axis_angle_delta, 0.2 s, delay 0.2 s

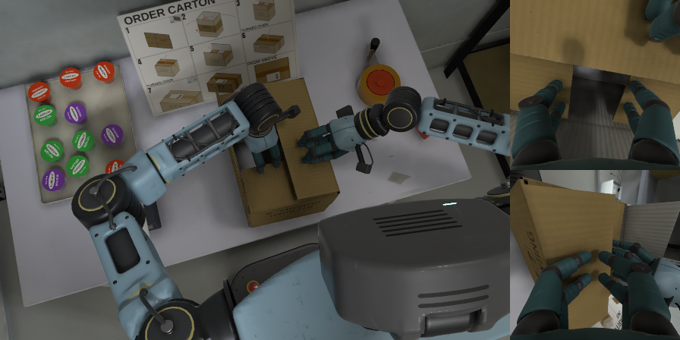R 348 -80 257, 8 74 -67, 6 66 75, 8, tips 19 -12 131, 19 13 131, -19 13 131, -19 -12 130. L 405 15 233, 1 -1 -100, -100 -10 -1, 93, tips 18 56 133, 19 -54 134, -19 -54 133, -19 53 134. Base. Camera 96 128 1250, 24 -8 -97, -33 -94 0

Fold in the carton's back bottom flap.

right position: 0.0 -0.2 -0.3; rotation: -0.97 0.18 0.18 1.2; gripper: 1.6; thumb: 0.0 -0.8 0.3; index: 0.0 0.0 0.0; middle: 0.0 0.0 0.0; ring: 0.0 -0.6 0.2
left position: -0.2 0.0 -0.2; rotation: 0.01 1.00 -0.07 0.5; gripper: 11.2; thumb: 0.0 0.8 -0.2; index: 0.0 -1.3 -0.4; middle: 0.0 -1.3 -0.3; ring: 0.0 1.4 -0.4
base: 0.0 0.0 0.0
